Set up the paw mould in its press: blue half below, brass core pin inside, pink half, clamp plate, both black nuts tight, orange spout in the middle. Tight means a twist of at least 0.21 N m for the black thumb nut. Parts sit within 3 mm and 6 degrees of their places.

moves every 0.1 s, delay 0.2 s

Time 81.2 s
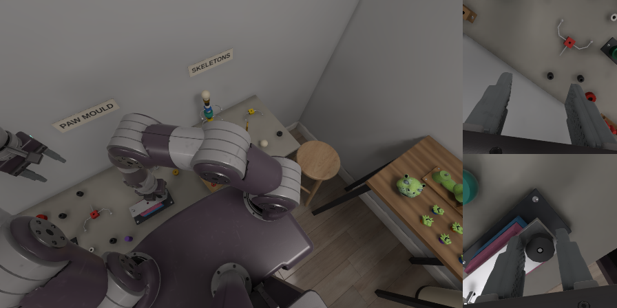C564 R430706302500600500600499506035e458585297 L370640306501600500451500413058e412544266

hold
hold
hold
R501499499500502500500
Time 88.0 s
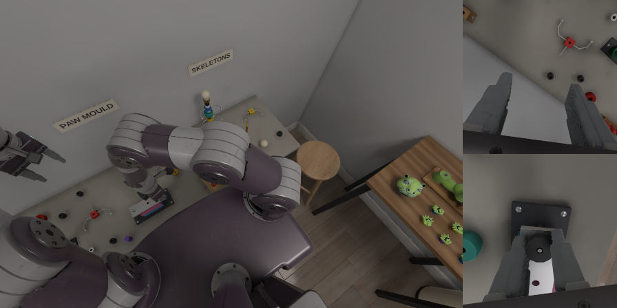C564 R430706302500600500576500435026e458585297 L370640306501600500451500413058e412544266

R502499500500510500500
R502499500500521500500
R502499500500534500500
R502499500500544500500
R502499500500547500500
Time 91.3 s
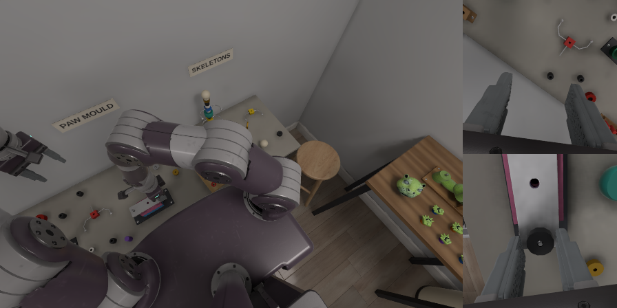C564 R432702303500600500436500577035e460580298 L370640306501600500451501413058e412544266

R543482517500483500500
R547484519500481499500
R548484519500481499500
R549485518500481499500
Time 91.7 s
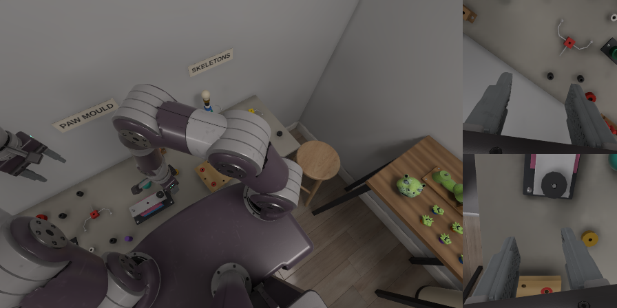C564 R448693310499600500420499560046e469569303 L370640306501600500451501413058e412544266

R549485518500481499500
R549484519500480499500
R549485519500480499500
R549485519500480499500
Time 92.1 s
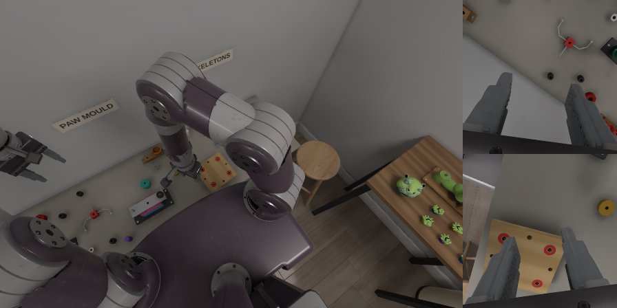C564 R469686318499600499406500534046e482560311 L370640306501600500451501413058e412544266

R550485519501481499500
R550485519501481499500e538486512
R549485519500481499500e540487509
R549484520500480499500e542488505
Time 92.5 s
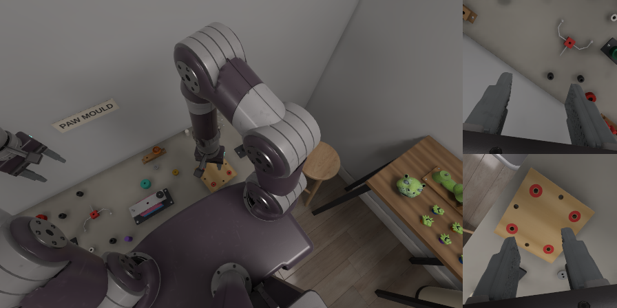C564 R489679326500600500400500505046e498553317 L370640306501600500451501413058e411544266

R549485520500480499500e540489503
R549489520500481499500e536493504
R547492522500481499500
R546496525501480499500
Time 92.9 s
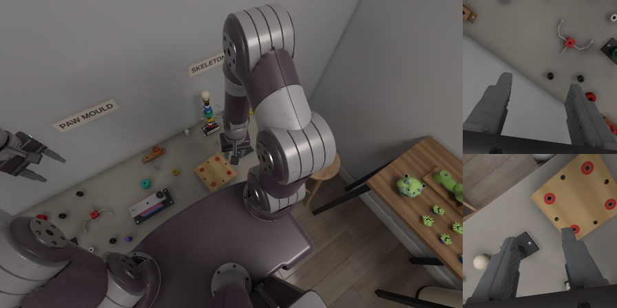C564 R509674335499600499403499476046e515549319 L370639306501600500451501413058e411544266

R546500526501480498500
R544504528500481498500
R543508530500481499500
R541514532501481499500
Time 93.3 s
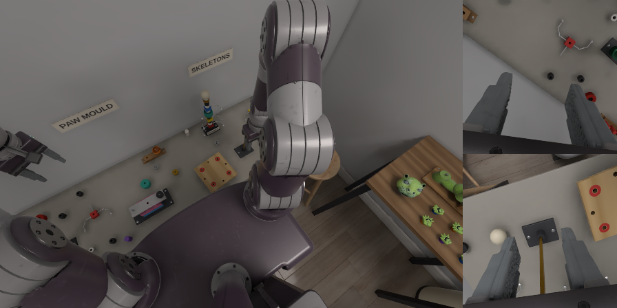C564 R528674347499600499414499449046e528550325 L370640306501600500451500413058e411544266

R539518534501481498500
R536522535501481498500
R534526536501482499500
R533528537501482499500
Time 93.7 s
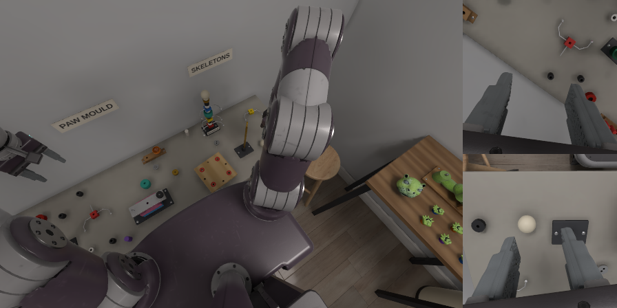C564 R544682361500600499432499427046e538560335 L370639306500600500451500413058e411544266

R532528536501482499500
R531530535501483499500
R528531531501485499500
R520533522501489499500
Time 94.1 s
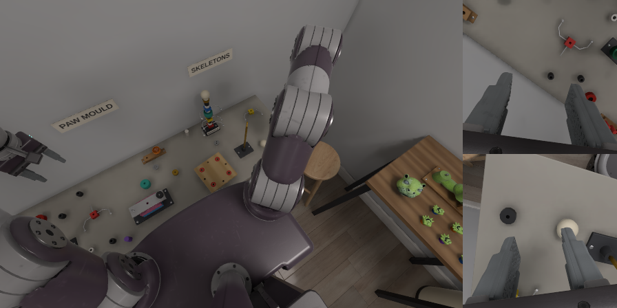C564 R557695377500600499454499411046e547576346 L370639305500600500451500413058e411544265

R512532512501494499500
R505524505
R501515501
R500507500
